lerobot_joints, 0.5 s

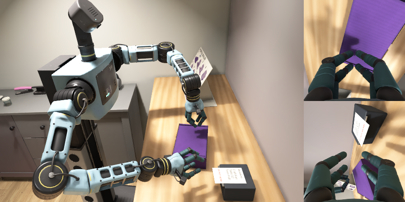R joints 8 69 -41 116 -16 -5 -106, 516 -202 975, 78 54 -32, -27 -18 -95, 33, tips 18 -25 131, 19 25 131, -19 25 131, -19 -25 131. L joints 89 22 -99 88 -97 79 -97, 506 54 982, 10 2 -99, -95 -28 -10, 4, tips 19 10 131, 19 -10 131, -19 -10 131, -19 10 131. Torso joints 774. Base. Camera 526 -849 1643, -21 84 -51, 98 19 -9
{"right_j1.pos": 8.4, "right_j2.pos": 69.2, "right_j3.pos": -41.0, "right_j4.pos": 115.7, "right_j5.pos": -16.2, "right_j6.pos": -5.3, "right_j7.pos": -106.1, "right_grip.pos": 30, "right_thumb_x.pos": 18.3, "right_thumb_y.pos": -24.8, "right_thumb_z.pos": 131.2, "right_index_x.pos": 18.6, "right_index_y.pos": 24.6, "right_index_z.pos": 131.1, "right_middle_x.pos": -18.6, "right_middle_y.pos": 24.8, "right_middle_z.pos": 130.8, "right_ring_x.pos": -18.6, "right_ring_y.pos": -24.9, "right_ring_z.pos": 130.8, "left_j1.pos": 88.7, "left_j2.pos": 22.1, "left_j3.pos": -98.8, "left_j4.pos": 88.1, "left_j5.pos": -96.9, "left_j6.pos": 79.4, "left_j7.pos": -96.5, "left_grip.pos": 3, "left_thumb_x.pos": 18.8, "left_thumb_y.pos": 10.1, "left_thumb_z.pos": 131.3, "left_index_x.pos": 18.6, "left_index_y.pos": -9.9, "left_index_z.pos": 130.5, "left_middle_x.pos": -18.6, "left_middle_y.pos": -9.8, "left_middle_z.pos": 130.8, "left_ring_x.pos": -18.6, "left_ring_y.pos": 9.6, "left_ring_z.pos": 130.8, "t1.pos": 774.0, "forward.pos": 0.0, "left.pos": 0.0, "turn_left.pos": 0.0}

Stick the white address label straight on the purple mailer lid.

{"right_j1.pos": 2.4, "right_j2.pos": 49.5, "right_j3.pos": -35.7, "right_j4.pos": 115.7, "right_j5.pos": -23.5, "right_j6.pos": -38.0, "right_j7.pos": -108.2, "right_grip.pos": 30, "right_thumb_x.pos": 18.3, "right_thumb_y.pos": -24.9, "right_thumb_z.pos": 131.2, "right_index_x.pos": 18.6, "right_index_y.pos": 24.7, "right_index_z.pos": 130.6, "right_middle_x.pos": -18.6, "right_middle_y.pos": 24.9, "right_middle_z.pos": 130.9, "right_ring_x.pos": -18.6, "right_ring_y.pos": -25.3, "right_ring_z.pos": 130.8, "left_j1.pos": 89.1, "left_j2.pos": 20.0, "left_j3.pos": -98.4, "left_j4.pos": 83.7, "left_j5.pos": -96.9, "left_j6.pos": 77.3, "left_j7.pos": -117.2, "left_grip.pos": 4, "left_thumb_x.pos": 18.8, "left_thumb_y.pos": 10.0, "left_thumb_z.pos": 131.4, "left_index_x.pos": 18.6, "left_index_y.pos": -10.5, "left_index_z.pos": 130.7, "left_middle_x.pos": -18.6, "left_middle_y.pos": -10.3, "left_middle_z.pos": 131.0, "left_ring_x.pos": -18.6, "left_ring_y.pos": 10.1, "left_ring_z.pos": 131.0, "t1.pos": 771.1, "forward.pos": 0.0, "left.pos": 0.0, "turn_left.pos": 0.0}
